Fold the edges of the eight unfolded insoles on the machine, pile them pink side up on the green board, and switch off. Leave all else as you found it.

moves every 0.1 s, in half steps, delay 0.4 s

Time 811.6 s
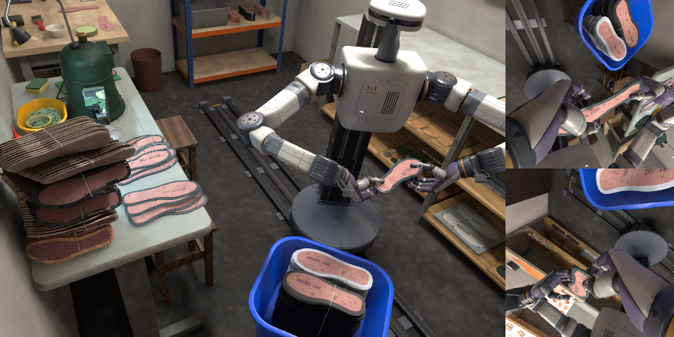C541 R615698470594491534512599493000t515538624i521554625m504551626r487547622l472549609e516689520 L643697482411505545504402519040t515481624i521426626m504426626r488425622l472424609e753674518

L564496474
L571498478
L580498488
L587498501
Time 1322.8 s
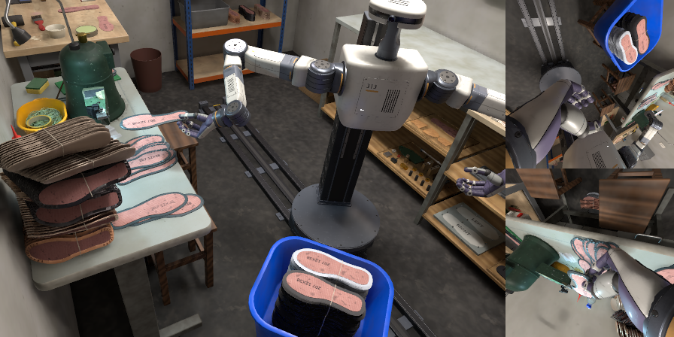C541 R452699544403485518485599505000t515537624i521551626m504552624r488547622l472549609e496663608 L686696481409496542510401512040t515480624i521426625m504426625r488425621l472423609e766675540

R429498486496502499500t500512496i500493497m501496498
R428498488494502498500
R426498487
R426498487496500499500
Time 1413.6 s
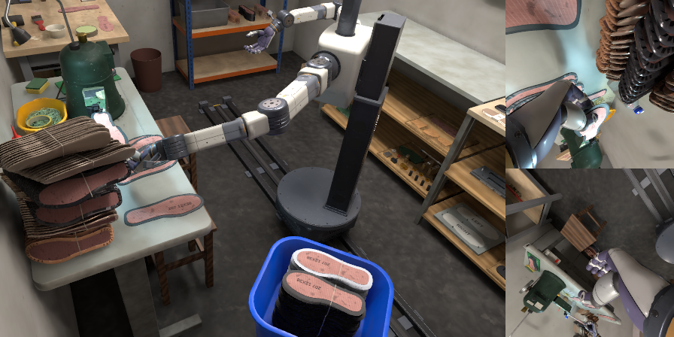C541 R507695719415498447491599511047t515516624i521578626m504578626r487578622l472580609e627665769 L407700494409488539516401506000t516465624i521450625m504452626r487453622l472451609e531667509

hold
hold
hold
hold
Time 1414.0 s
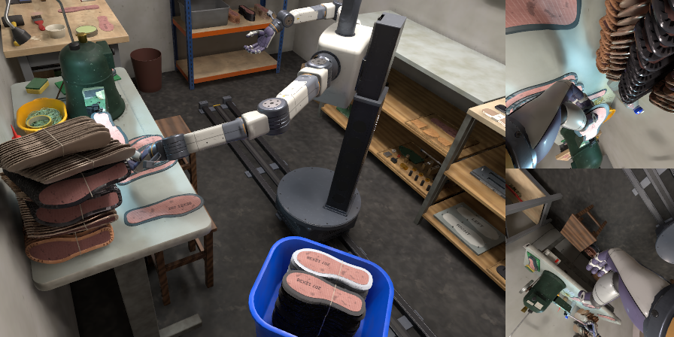C541 R507695719415498447491599511047t515516624i521578626m504578626r487578622l472580609e627665769 L407700494409488539516401506000t516465624i521450625m504452626r487453622l472451609e531667509

hold
hold
hold
hold
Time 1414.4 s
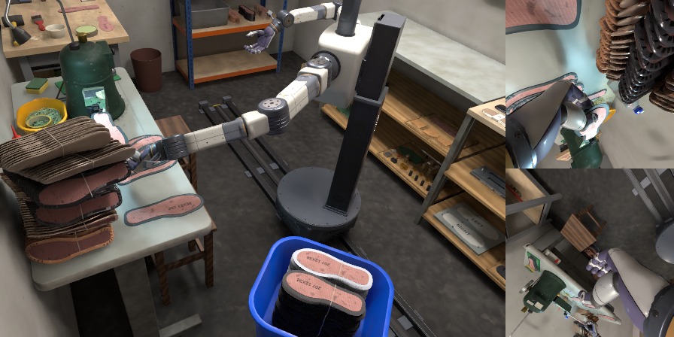C541 R507695719415498447491599511047t515516624i521578626m504578626r487578622l472580609e627665769 L407700494409488539516401506000t516465624i521450625m504452626r487453622l472451609e531667509

hold
hold
hold
hold
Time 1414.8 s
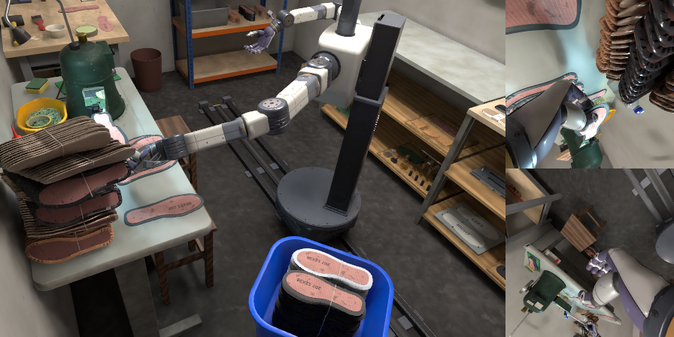C541 R507695719415498447491599511047t515516624i521578626m504578626r487578622l472580609e627665769 L407700494409488539516401506000t516465624i521450625m504452626r487453622l472451609e531667509

hold
hold
hold
hold
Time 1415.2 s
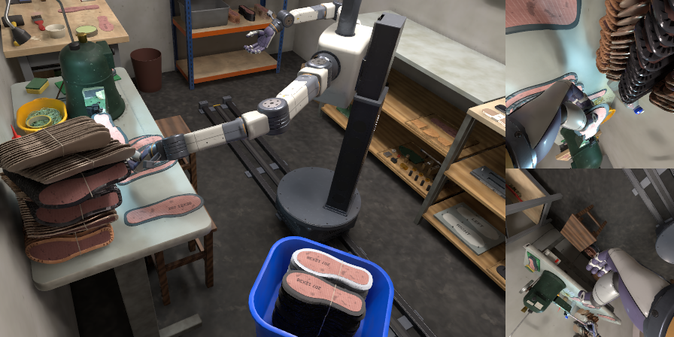C541 R507695719415498447491599511047t515516624i521578626m504578626r487578622l472580609e627665769 L407700494409488539516401506000t516465624i521450625m504452626r487453622l472451609e531667509

hold
hold
Lt501487496m501507496
hold
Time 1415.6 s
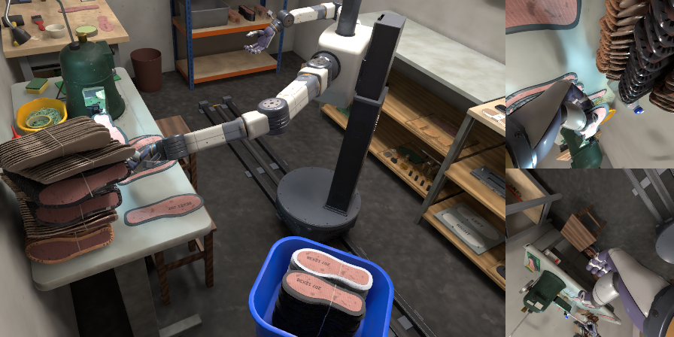C541 R507695719415498447491599511047t515516624i521578626m504578626r487578622l472580609e627665769 L407700494409488539516401506000t516465624i521450625m504452626r487453622l472451609e531667509

hold
hold
hold
hold
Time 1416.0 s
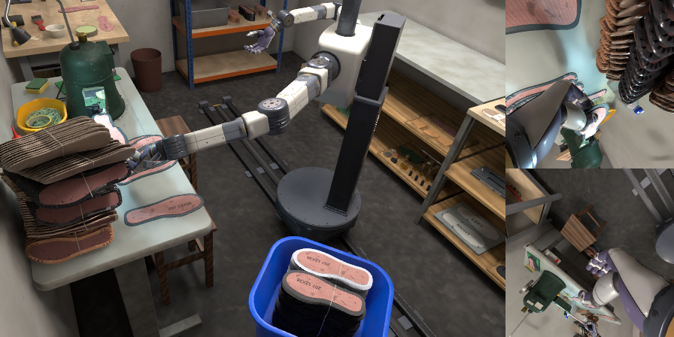C541 R507695719415498447491599511047t515516624i521578626m504578626r487578622l472580609e627665769 L407700494409488539516401506000t516465624i521450625m505452626r487453622l472451609e531667509

hold
hold
hold
hold
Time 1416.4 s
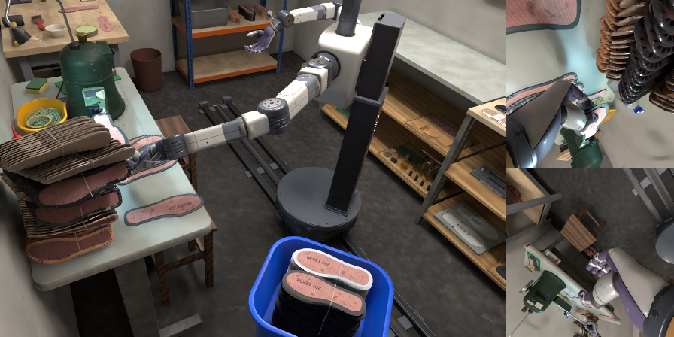C541 R507695719415498447491599511047t515516624i521578626m504578626r487578622l472580609e627665769 L407700494409488539516401506000t516465624i521450625m505452626r487453622l472451609e531667509

hold
hold
hold
hold
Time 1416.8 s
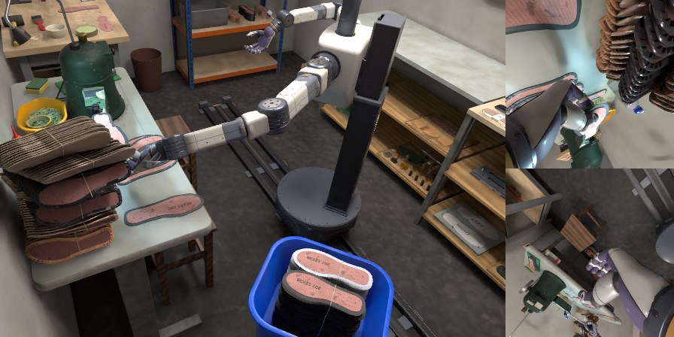C541 R507695719415498447491599511047t515516624i521578626m504578626r487578622l472580609e627665769 L407700494409488539516401506000t516465624i521450625m505452626r487453622l472451609e531667509

hold
hold
hold
hold
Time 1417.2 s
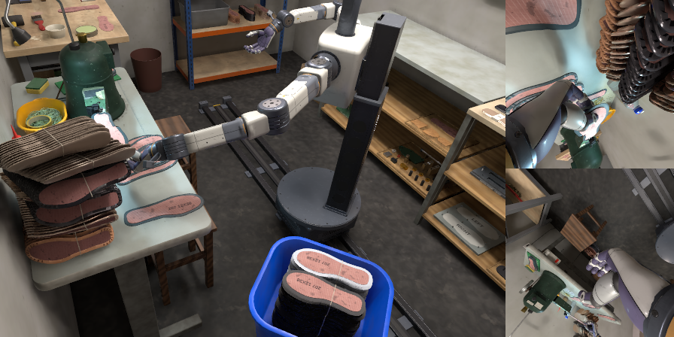C541 R507695719415498447491599511047t515516624i521578626m504578626r487578622l472580609e627665769 L407700494409488539516401506000t516465624i521450625m505452626r487453622l472451609e531667509

hold
hold
hold
hold
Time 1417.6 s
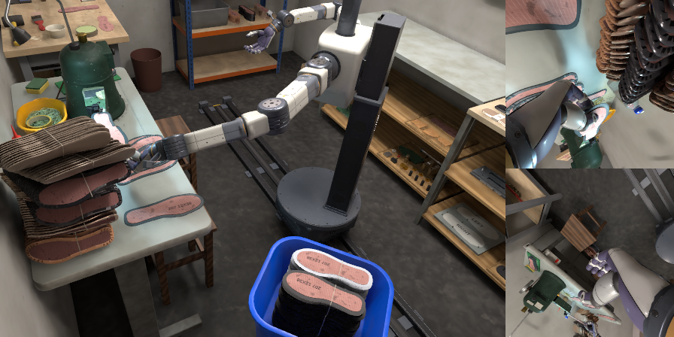C541 R507695719415498447491599511047t515516624i521578626m504578626r487578622l472580609e627665769 L407700494409488539516401506000t516465624i521450625m505452626r487453622l472451609e531667509

hold
hold
hold
hold
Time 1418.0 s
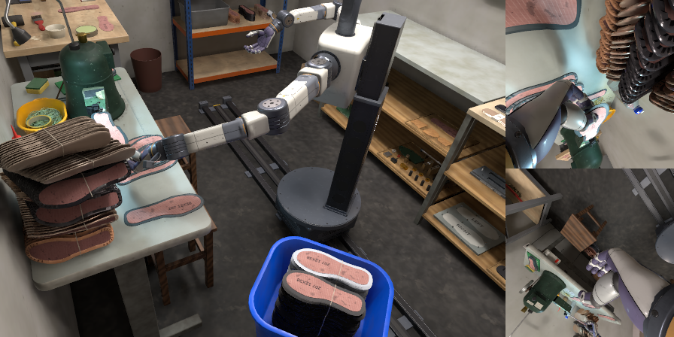C541 R507695719415498447491599511047t515516624i521578626m504578626r487578622l472580609e627665769 L407700494409488539516401506000t516465624i521450625m505452626r487453622l472451609e531667509

hold
hold
hold
hold
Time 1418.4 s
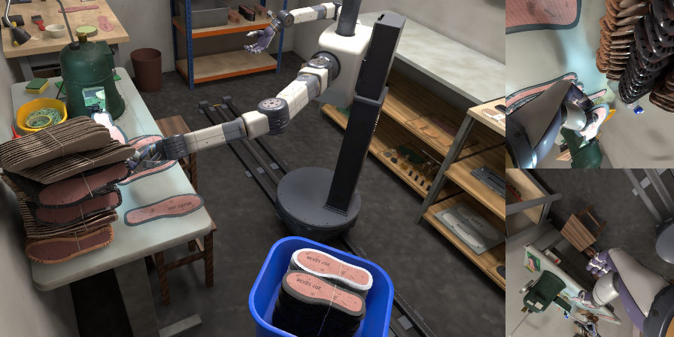C541 R507695719415498447491599511047t515516624i521578626m504578626r487578622l472580609e627665769 L407700494409488539516401506000t516465624i521450625m505452626r487453622l472451609e531667509

hold
hold
L501500498
L501500496502502501500
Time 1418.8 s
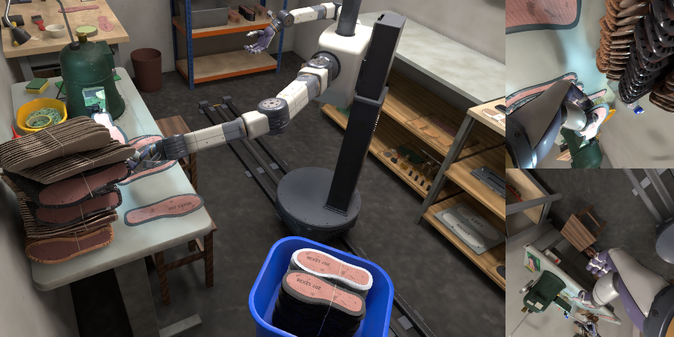C541 R507695719415498447491599511047t515516624i521578626m504578626r487578622l472580609e627665769 L407700494409488539516401506000t516465624i521450625m505452626r487453622l472451609e531667509

L496500492501506498500
L493498491500510500500
L494500494500508500500
L497504497
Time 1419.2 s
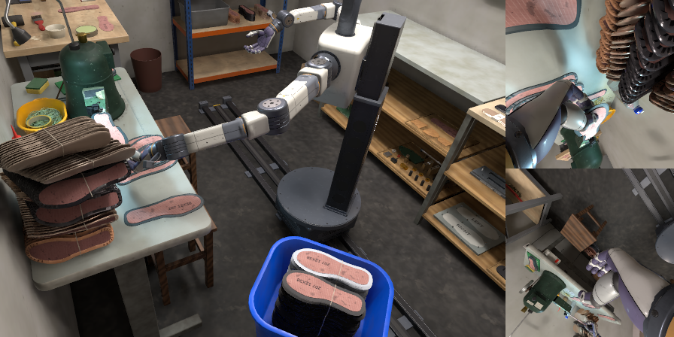C541 R507695719415498447491599511047t515516624i521578626m504578626r487578622l472580609e627665769 L407700494409488539516401506000t516465624i521450625m505452626r487453622l472451609e531667509

hold
L500502500
hold
hold
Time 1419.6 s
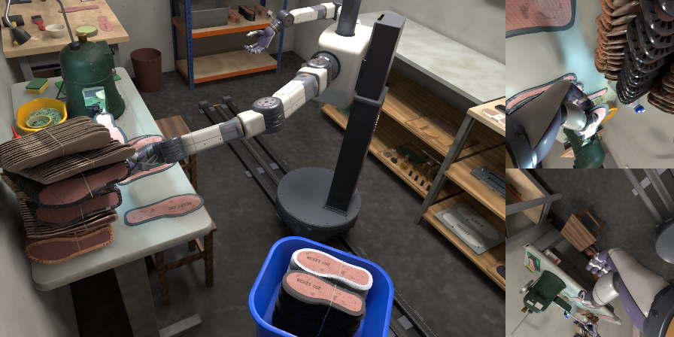C541 R507695719415498447491599511047t515516624i521578626m504578626r487578622l472580609e627665769 L406701493411488544516401505000t516465624i521450625m505452626r487453622l472451609e526668512

hold
hold
hold
L499500502
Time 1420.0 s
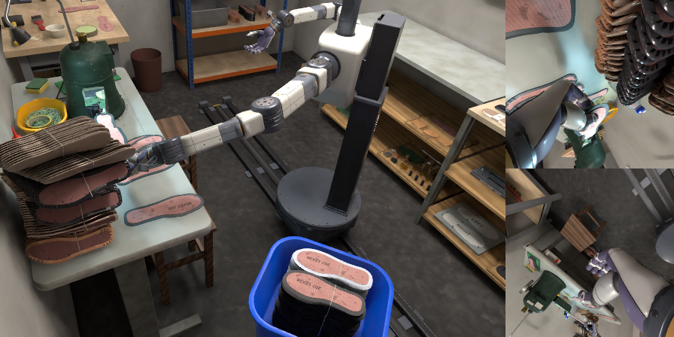C541 R507695719415498447491599511047t515516624i521578626m504578626r487578622l472580609e627665769 L406701493411488544516401505000t516465624i521450625m505452626r487453622l472451609e526668512

L499500502499498502500
L499500502
L499500504
hold
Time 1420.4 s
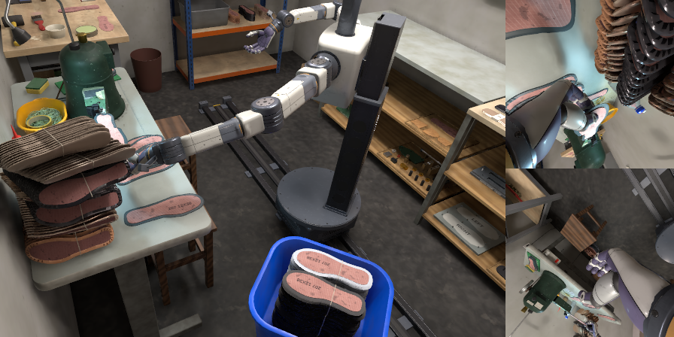C541 R507695719415498447491599511047t515516624i521578626m504578626r487578622l472580609e627665769 L406701493411488544516401505000t516465624i521450625m505452626r487453622l472451609e526668512

L497500503
hold
L499500504
L499500504
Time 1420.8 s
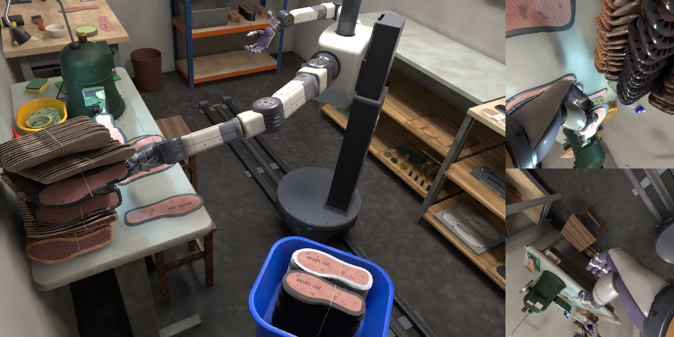C541 R507695719415498447491599511047t515516624i521578626m504578626r487578622l472580609e627665769 L406701494410488543516401505000t516465624i521450625m505452626r487453622l472451609e527668512

hold
L499500504
L499500504
L499500504
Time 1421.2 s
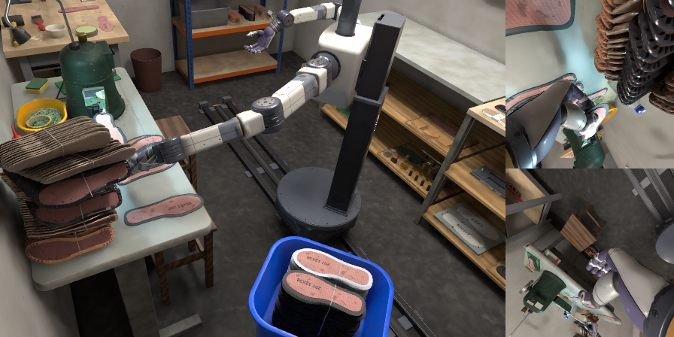C541 R507695719415498447491599511047t515516624i521578626m504578626r487578622l472580609e627665769 L406701494410488543516401505000t516465624i521450625m505452626r487453622l472451609e527668512

L497500503
L497500503
L499498504
L499498504
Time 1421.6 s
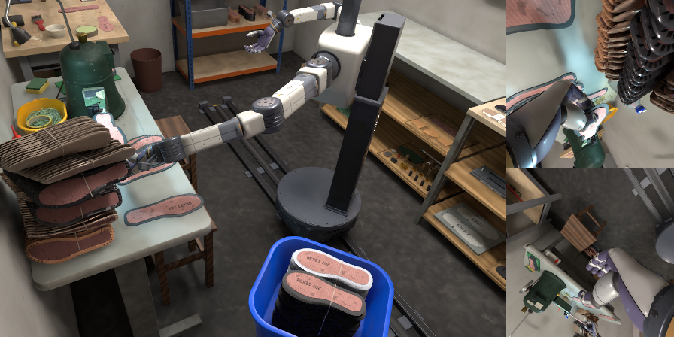C541 R507695719415498447491599511047t515516624i521578626m504578626r487578622l472580609e627665769 L406701495410487543516401505000t516465624i521450625m505452626r487453622l472451609e527668512

L499496504
L499496504m499506497
L497496501500502500500
hold
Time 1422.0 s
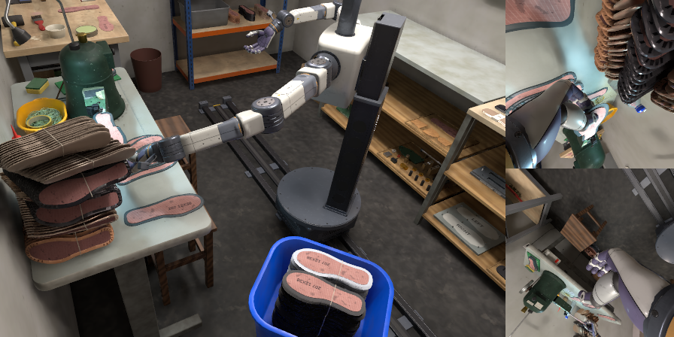C541 R507695719415498447491599511047t515516624i521578626m504578626r487578622l472580609e627665769 L405701495410488543516401505000t516465624i521450625m505452626r487453622l472451609e527668512

L496500499500504500500i500506498m501504498
hold
L496500499500504500500
hold
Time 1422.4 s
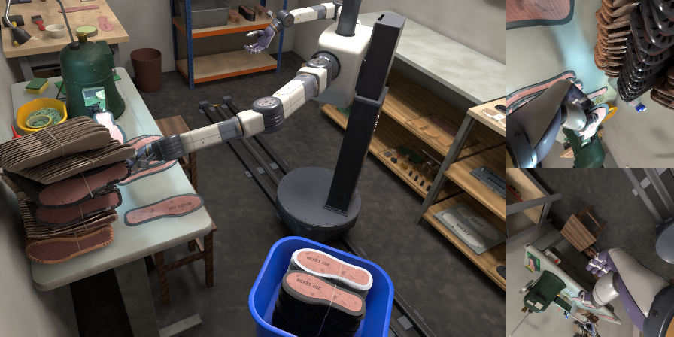C541 R507695719415498447491599511047t515516624i521578626m504578626r487578622l472580609e627665769 L405700496411488544516401505000t516465624i521450625m503452626r487453622l472451609e526668512

L498500499500502500500
hold
hold
hold
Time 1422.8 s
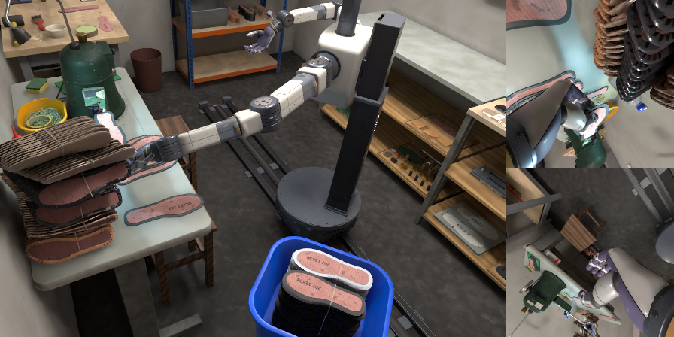C541 R507695719415498447491599511047t515516624i521578626m504578626r487578622l472580609e627665769 L404700496412488546516401505000t516465624i522450626m503452626r487453622l472451609e524669514

hold
hold
hold
hold
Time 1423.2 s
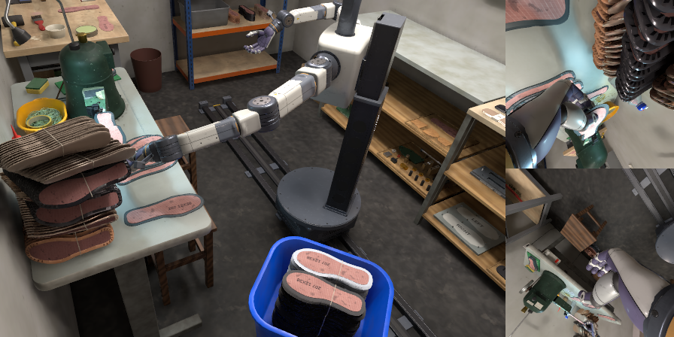C541 R507695719415498447491599511047t515516624i521578626m504578626r487578622l472580609e627665769 L404700496412488546516401505000t516465624i522450626m504452626r487453622l472451609e523669514

hold
hold
hold
hold
